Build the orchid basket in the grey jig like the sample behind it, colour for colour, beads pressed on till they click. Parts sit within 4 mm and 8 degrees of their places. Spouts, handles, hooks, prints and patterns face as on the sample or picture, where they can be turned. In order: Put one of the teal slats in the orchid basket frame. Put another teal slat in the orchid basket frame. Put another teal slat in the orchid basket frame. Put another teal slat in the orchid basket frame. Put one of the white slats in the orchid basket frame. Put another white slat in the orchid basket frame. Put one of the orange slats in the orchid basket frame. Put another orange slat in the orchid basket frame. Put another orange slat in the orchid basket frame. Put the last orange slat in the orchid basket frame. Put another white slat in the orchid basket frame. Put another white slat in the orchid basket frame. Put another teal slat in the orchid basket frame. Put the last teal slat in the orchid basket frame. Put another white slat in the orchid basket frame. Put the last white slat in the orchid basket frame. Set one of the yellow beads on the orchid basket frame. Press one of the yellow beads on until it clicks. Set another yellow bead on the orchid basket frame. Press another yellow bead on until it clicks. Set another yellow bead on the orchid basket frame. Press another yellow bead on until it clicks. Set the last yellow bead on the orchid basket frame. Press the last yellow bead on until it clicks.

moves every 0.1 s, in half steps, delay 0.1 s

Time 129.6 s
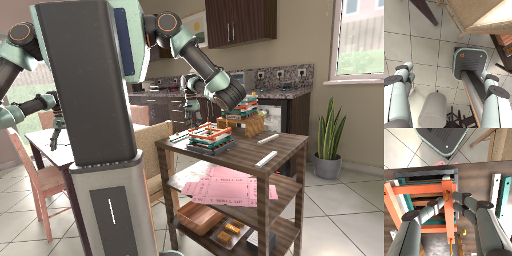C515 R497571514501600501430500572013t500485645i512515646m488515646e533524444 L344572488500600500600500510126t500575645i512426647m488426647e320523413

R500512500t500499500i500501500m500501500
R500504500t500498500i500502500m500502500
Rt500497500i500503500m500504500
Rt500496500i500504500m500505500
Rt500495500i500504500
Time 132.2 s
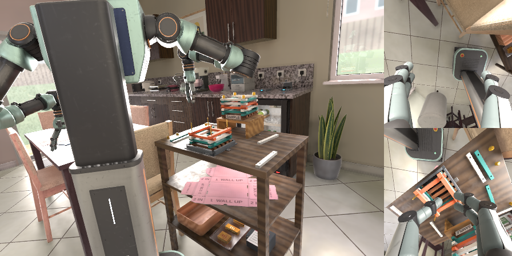C515 R498535518501600501477499597021t500480645i512519646m488519646e554497466 L344572488500600500600500510126t500575645i512426647m488426647e320523413

hold
hold
B503499505
B512498519
B524496537
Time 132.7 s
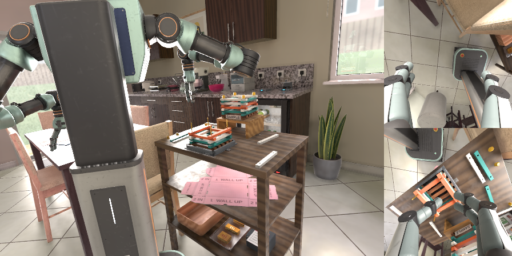C515 R497534519501600501476499597021t500480645i512519646m488519646e554497467 L344572488500600500599500511126t500575645i512426647m488426647e321523413

B532495548
B532495548
R498502507499500501500 B526496539
B513498520
hold
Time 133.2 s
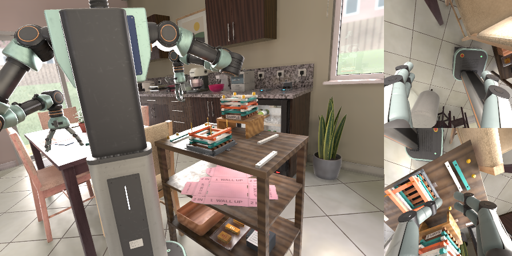C515 R482535546501600500461500592021t500480645i512519646m488519646e548496501 L336572492500600499597500526126t500575645i512426647m488426647e325523412

hold
R503494489
hold
hold
hold
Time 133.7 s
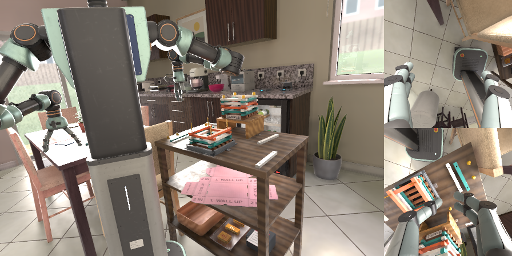C515 R482534543500600501461499592021t500480645i512519646m488519646e547495503 L336572489500600500596500526126t500575645i512426647m488426647e325523411

hold
hold
hold
hold
R500506500e500508500 L500506500e501508501
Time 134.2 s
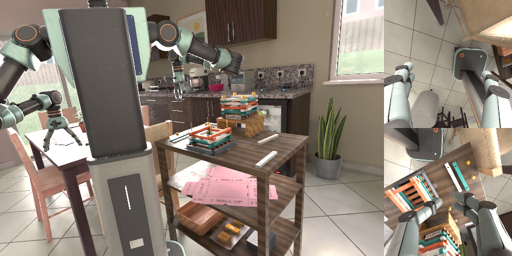C515 R482534544501600501461499592021t500480645i512519646m488519646e547495503 L336572489500600500596500526126t500575645i512426647m488426647e325523412

R500518500e500520500 L500520500e501520501
R500534500e499536499 L500534500e500534500
R500546497e497550497 L500546497e507544499
R500550497e496554496 L500550497e510548499
R500546497e497550497 L501546499e507546499
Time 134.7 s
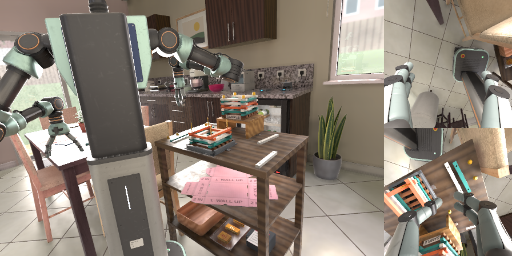C515 R482543544501600501461500592021t500480645i512519646m488519646e547503503 L336581490500600500596500526126t500575645i512426647m488426647e326530411

R499540499e499544499 L500540500e503542500
R499536499e501538501 L499536499e497538500
R500530497e504532504 L499532499e490536501
R500520497e505520509 L500520497e486528502
hold
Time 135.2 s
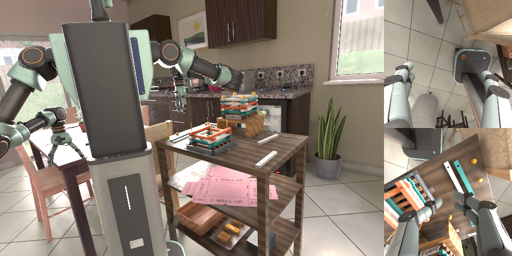C515 R482554544501600501461500592021t500480645i512519646m488519646e547515503 L336591490500600500596500526126t500575645i512426647m488426647e326541411

hold
hold
hold
hold
R512502513500506500500
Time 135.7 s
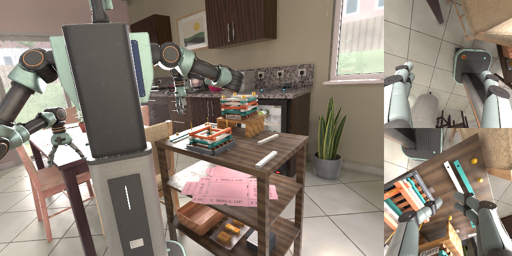C515 R482554544501600501461499592021t500480645i512519646m488519646e547515503 L336591490500600500596500526126t500575645i512426647m488426647e325543412

R524506529500514500500
R536512546500524500500 L500500500
R547516557500530500500
R555520569501536501500
R557524572501538501500
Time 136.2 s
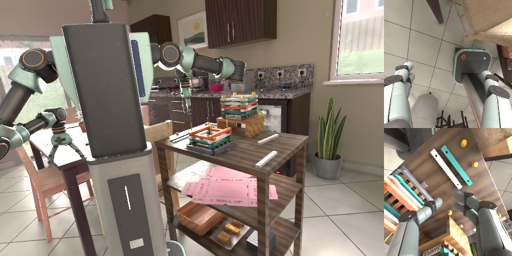C515 R491557556501600500480500598021t500480645i512519646m488519646e551505504 L336592490500600500596500526126t500575645i512426647m488426647e325543412

R560526575500540500500
R559526574500540500500
R560528572501540499500
R563530572501540499500
R562530571501540499500
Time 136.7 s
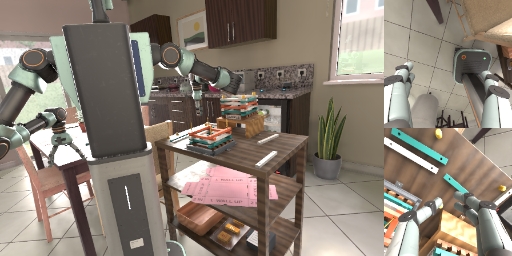C515 R508565576500600500517500598021t500480645i512519646m488519646e545517506 L336592490500600500596500526126t500575645i512426647m488426647e325543412

R560530569501540499500
R560530569501540499500
R559530568501538499500
R559532568501538499500
R559532568501538499500
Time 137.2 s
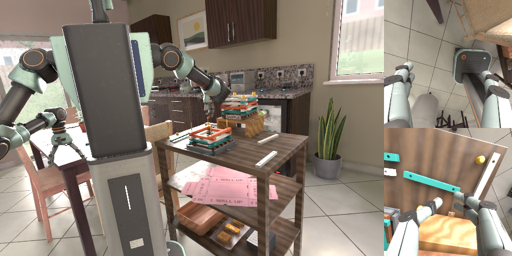C515 R525574596499600499553501585021t500480645i512519646m488519646e533528516 L336592490500600500596500526126t500575645i512426647m488426647e325543412

R554530562503536497500
R546526553502530496500
R533520540500522497500
R523514528501514499500
R511504515
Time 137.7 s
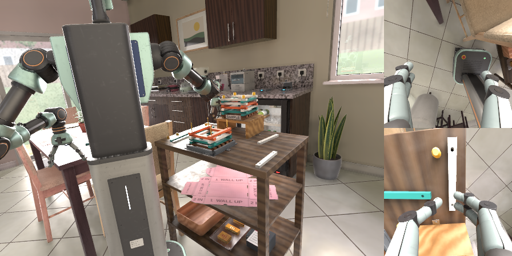C515 R538582610499600499574501567021t500480645i512519646m488519646e520525532 L336592490500600500596500526126t500575645i512426647m488426647e325543412

R503498503
hold
hold
hold
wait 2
R499496499
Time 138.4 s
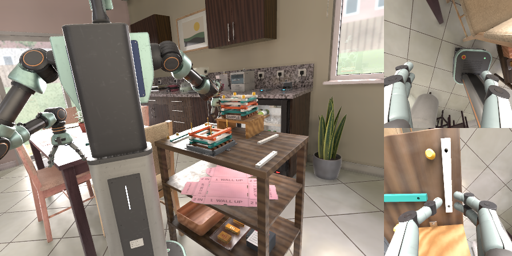C515 R538583612500600500575500566021t500480645i512519646m488519646e519524534 L336592490500600500596500526126t500575645i512426647m488426647e325543412

hold
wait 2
R500514497500502500500
R500532497
R499536499
R500528500
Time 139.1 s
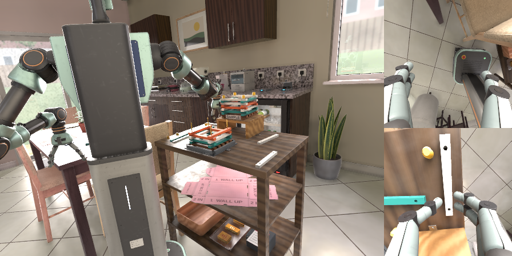C515 R539587611500600500575500566021t500480645i512519646m488519646e518524535 L336592490500600500596500526126t500575645i512426647m488426647e325543412

R499522499
R500516497t500504500i500496500m500497500
R500510497t500505500m500496500
Ri500496500m500496500
R500500497t500499500i500501500m500496500
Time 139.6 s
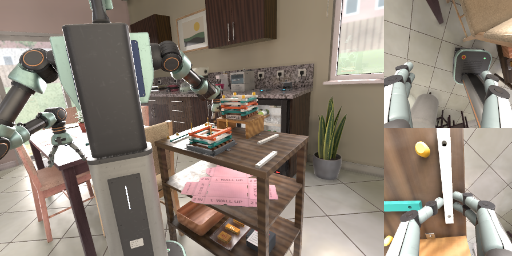C515 R539593612500600500575500566016t500483646i512516647m488517646e516525536 L336592490500600500596500526126t500575645i512426647m488426647e325543412

Rt500503498i500498499m500498499
Rt500508497i500495498m500496498
Rt500513495i500491497m500493497
L500498497
R499492499m500492497 L500492497
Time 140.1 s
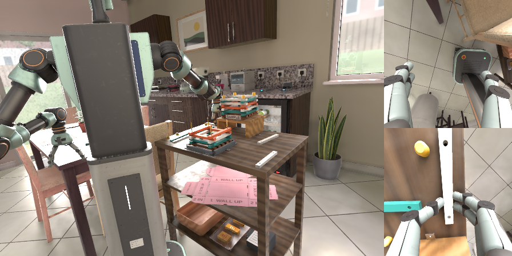C515 R539593612500600500575500566013t500485645i512516646m488516646e516525536 L336592490500600500596500526126t500575645i512426647m488426647e325543412

R499482499t500510496i500491497e499484501 L499484499e499484501
R499470499e499470501 L499472499e504472502
R500460497e499460501 L499462499e503464500
R499452496e501460499 L500454497e496458501
R500446497e501458499 L500448497e490454504
